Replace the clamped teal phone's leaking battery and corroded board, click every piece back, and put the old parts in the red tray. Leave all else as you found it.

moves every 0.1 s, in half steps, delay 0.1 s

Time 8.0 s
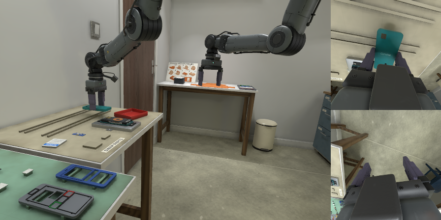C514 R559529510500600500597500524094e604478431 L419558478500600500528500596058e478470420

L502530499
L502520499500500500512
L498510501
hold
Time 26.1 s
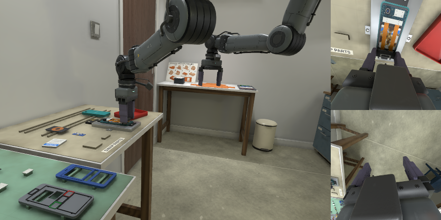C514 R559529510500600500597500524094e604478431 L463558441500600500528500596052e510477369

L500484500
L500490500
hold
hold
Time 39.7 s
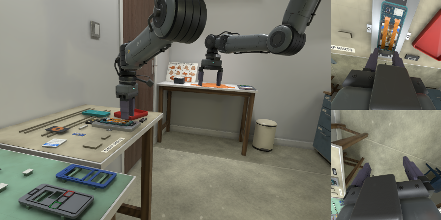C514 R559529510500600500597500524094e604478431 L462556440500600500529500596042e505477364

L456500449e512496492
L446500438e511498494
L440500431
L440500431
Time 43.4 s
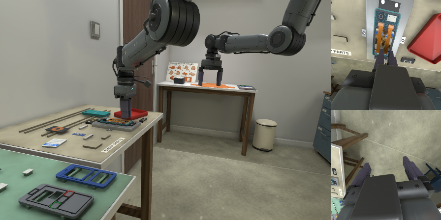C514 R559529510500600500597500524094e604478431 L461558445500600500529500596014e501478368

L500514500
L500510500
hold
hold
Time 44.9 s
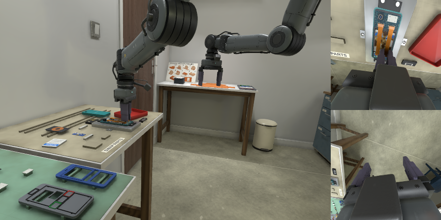C514 R559529510500600500597500524094e604478431 L461560445500600500529500596011e501478368

L500482500
L500484500
L500490500
hold
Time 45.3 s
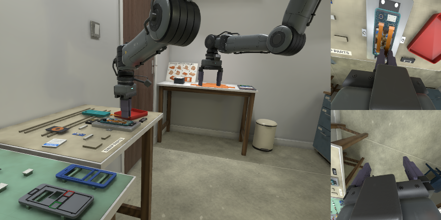C514 R559529510500600500597500524094e604478431 L461556445500600500529500596011e502478368

hold
L504500480
L509500457
L516502427
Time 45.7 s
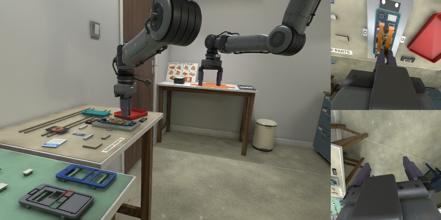C514 R559529510500600500597500524094e604478431 L462556442500600500529500596011e504477364

L519502412e530474431
L520512407e526470431
L515526417e521472443
L512536448e505484465
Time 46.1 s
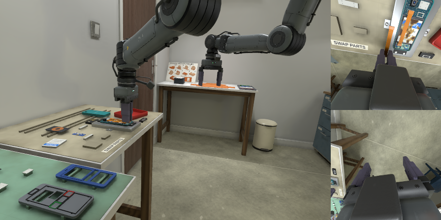C514 R559529509500600500597500524094e604478431 L466558423500600500529500596011e510471350

L507540477e489496485
L500532494e487502498
L499520498500500500510e490502501
L500510500500500500509e494500502
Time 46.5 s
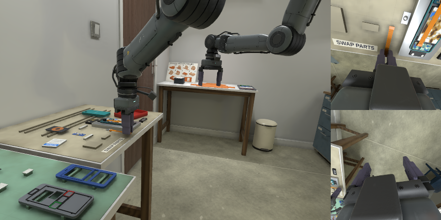C514 R559529510500600500597500524094e604478431 L467565418500600500529500596011e508471348

L500504500e498500501
hold
hold
hold
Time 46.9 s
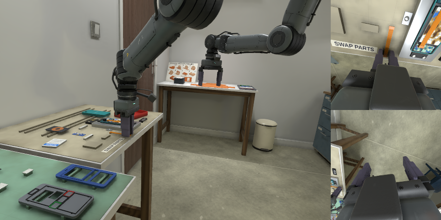C514 R559529510500600500597500524094e604478431 L467566418500600500529500596020e508471349

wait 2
L500480500
L498462507
L490456528
L482458554
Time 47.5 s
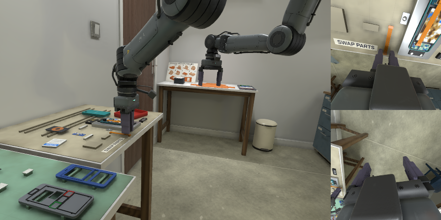C514 R559529509500600500597500524094e604478431 L467561419500600500529500596020e510471350

L474472574
L470490581
L474498568
L483500545
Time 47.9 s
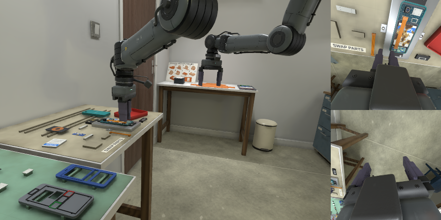C514 R559529510500600500597500524094e604478431 L461556435500600500529500596020e505476362

L492500521
hold
hold
hold
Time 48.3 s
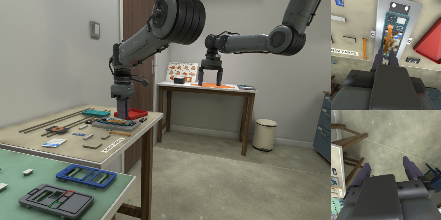C514 R559529510500600500597500524094e604478431 L459556439500600500529500596020e504477365

L502508499
L502516499
L499520498
L500520500
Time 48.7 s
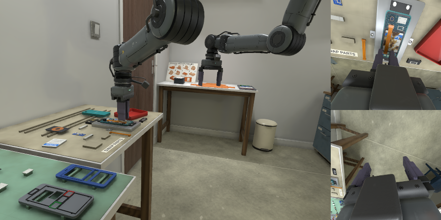C514 R559529510500600500597500524094e604478431 L459559439500600500529500596020e502477365

L500516500
L500510500
hold
hold
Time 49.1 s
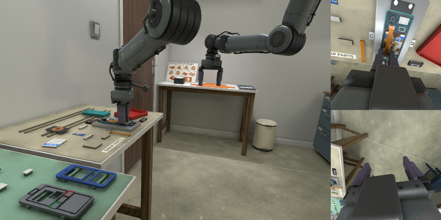C514 R559529510500600500597500524094e604478431 L459561439500600500529500596020e501477365

L500502500500500500480
hold
hold
hold
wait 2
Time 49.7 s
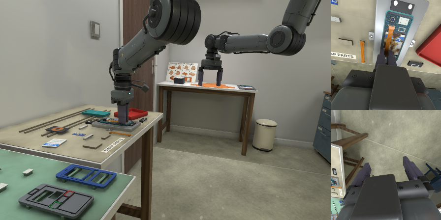C514 R559529510500600500597500524094e604478431 L459561439500600500529500596011e501477365

L500500500
L500496500
L500492500
L500484500
L501480497
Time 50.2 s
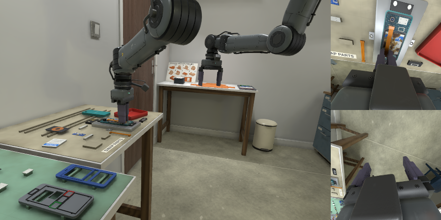C514 R559529510500600500597500524094e604478431 L459559439500600500529500596011e502477365

L501482497
L500484500
hold
hold
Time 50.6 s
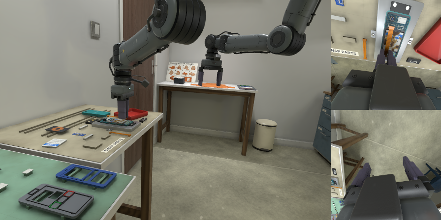C514 R559529510500600500597500524094e604478431 L459556439500600500529500596011e504477365

hold
L487498487
L474498471
L457500453
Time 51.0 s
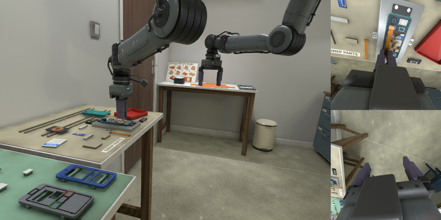C514 R559529510500600500597500524094e604478431 L456556436500600500529500596011e505477364

L445504442
L445516440
L453530448
L470538468
